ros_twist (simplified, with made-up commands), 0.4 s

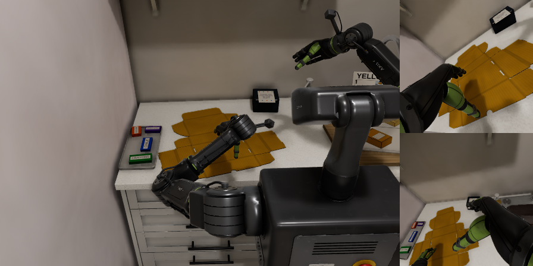R 644 -72 1280, 8 75 -65, 98 -20 -10, 96, tips 15 -12 123, 21 106 124, 4 106 125, -13 107 122, -28 104 102. L 531 169 1013, 21 7 -97, -94 -26 -22, 96, tips 15 12 123, 21 -106 124, 4 -106 125, -13 -107 122, -28 -104 102. Base. Camera -459 253 1744, 82 2 -56, 0 -100 -4

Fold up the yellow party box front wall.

right_twist: {linear: {x: 0.073, y: 0.121, z: 0.025}, angular: {x: 1.63, y: 0.54, z: -0.36}}
right_gripper: {position: 0.096}
right_thumb: {thumb_x: 0.000, thumb_y: 0.000, thumb_z: 0.000}
right_index: {index_x: 0.000, index_y: 0.000, index_z: 0.000}
right_middle: {middle_x: 0.000, middle_y: 0.000, middle_z: 0.000}
right_ring: {ring_x: 0.000, ring_y: 0.000, ring_z: 0.000}
right_little: {little_x: 0.000, little_y: 0.000, little_z: 0.000}
left_twist: {linear: {x: 0.000, y: 0.000, z: 0.000}, angular: {x: 0.00, y: 0.00, z: 0.00}}
left_gripper: {position: 0.096}
left_thumb: {thumb_x: 0.000, thumb_y: 0.000, thumb_z: 0.000}
left_index: {index_x: 0.000, index_y: 0.000, index_z: 0.000}
left_middle: {middle_x: 0.000, middle_y: 0.000, middle_z: 0.000}
left_ring: {ring_x: 0.000, ring_y: 0.000, ring_z: 0.000}
left_little: {little_x: 0.000, little_y: 0.000, little_z: 0.000}
cmd_vel: {linear: {x: 0.000, y: 0.000}, angular: {z: 0.000}}
